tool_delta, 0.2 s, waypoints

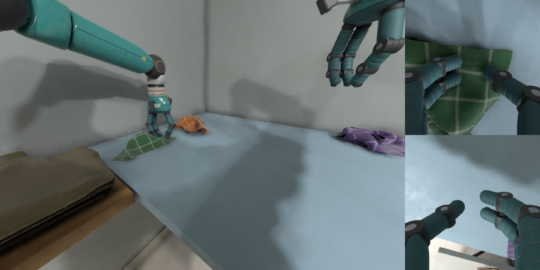R 277 -6 275, 1 100 0, 19 0 98, 18, tips 0 -18 145, 12 17 147, -12 17 147. L -155 194 487, 1 100 0, 94 -1 -35, 25, tips 0 21 146, 12 -20 147, -12 -21 146. Base. Head 10 22. Camera 173, 0 37 93, 100 0 0

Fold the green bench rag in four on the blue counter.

R500500500t500499500i500500500m500500500 L499501504499500500492t500494500i500505500m500504501 B500500500
